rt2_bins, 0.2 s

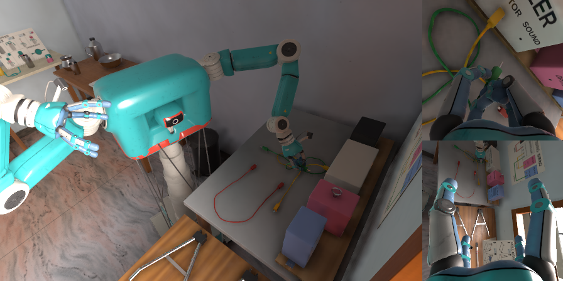R 339 -261 501, 38 76 -53, 92 -37 12, 126, tips 0 -73 123, 72 0 123, 0 72 123, -72 0 123. L 502 374 58, 58 16 -80, 77 21 61, 0, tips 0 -15 98, 11 0 120, 0 15 76, -11 0 120. Base. Camera 884 -272 834, -65 38 -65, 57 81 -10

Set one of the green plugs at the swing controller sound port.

0 128 128 128 128 128 128 0 128 128 128 128 128 128 128 128 128 128 128 128 130 128 128 128 128 128 255 128 128 128 128 128 128 128 128 128 128 128 128 128 128 128
